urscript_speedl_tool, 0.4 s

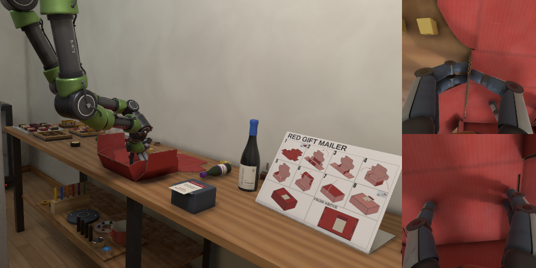R -253 445 1390, 19 97 16, 72 -2 -70, 126, tips 0 -75 146, 12 74 146, -12 73 147. L -283 420 1581, 9 99 10, 72 0 -69, 0, tips 0 7 128, 12 -7 130, -12 -7 130. Base. Camera 463, 1 19 98, 100 -7 0

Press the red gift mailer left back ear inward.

speedl(in_tool([0.001, 0.000, 0.001, 0.00, 0.00, 0.00]), a=5) # right
rq_move(20) # right
set_thumb([0.000, 0.000, 0.000]) # right
set_index([0.000, 0.000, 0.000]) # right
set_middle([0.000, 0.003, 0.001]) # right
speedl(in_tool([-0.032, 0.000, -0.030, -0.01, 0.14, 0.02]), a=5) # left
rq_move(255) # left
set_thumb([0.000, 0.000, 0.000]) # left
set_index([0.000, 0.000, 0.000]) # left
set_middle([0.000, 0.000, 0.000]) # left
set_base([0.000, 0.000, 0.000])
